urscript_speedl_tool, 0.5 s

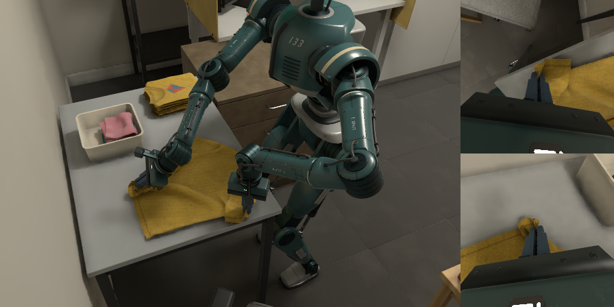R -288 948 889, -67 73 13, -14 -30 94, 3. L 49 950 786, -1 100 1, -96 -1 26, 3. Base. Camera 988, 0 68 73, 100 0 0

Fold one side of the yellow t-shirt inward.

speedl(in_tool([0.016, 0.074, 0.014, 0.31, -0.18, -0.05]), a=5) # right
rq_move(252) # right
speedl(in_tool([0.000, -0.002, 0.000, 0.02, -0.01, -0.02]), a=5) # left
rq_move(248) # left
set_base([0.000, 0.000, 0.000])
